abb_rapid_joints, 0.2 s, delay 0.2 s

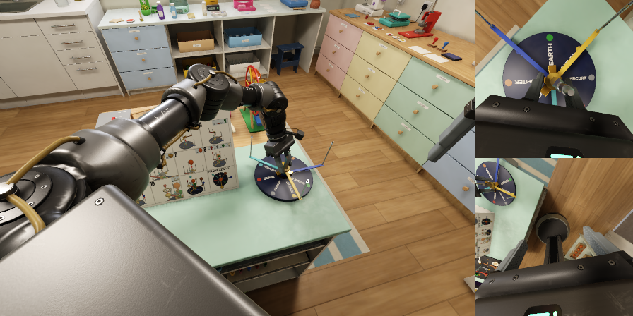R joints 156 10 -133 109 -41 52 -172, 441 -120 471, 0 0 -100, 0 -100 0, 110. L joints 83 22 -112 52 -53 34 -151, 635 200 67, -8 -45 -89, -99 17 0, 39. Torso joints 749. Base. Head 36 48. Camera 114 46 683, 54 39 -74, 59 -81 0
T_ROB_R: MoveAbsJ [155.7,9.6,-133.3,109.2,-41.3,52.3,-172.5], vmax, fine, tool0;
T_ROB_R: g_MoveTo 110.0;
T_ROB_L: MoveAbsJ [82.6,21.6,-112.3,52.1,-52.8,33.6,-151.0], vmax, fine, tool0;
T_ROB_L: g_MoveTo 39.0;
Set_torso [748.8];
Set_base [0.0,0.0,0.0];
Set_head [36.0,48.0];

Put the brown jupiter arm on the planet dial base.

T_ROB_R: MoveAbsJ [155.7,9.6,-133.3,109.3,-41.3,52.3,-172.5], vmax, fine, tool0;
T_ROB_L: MoveAbsJ [89.1,24.7,-110.2,59.7,-57.4,33.0,-147.8], vmax, fine, tool0;
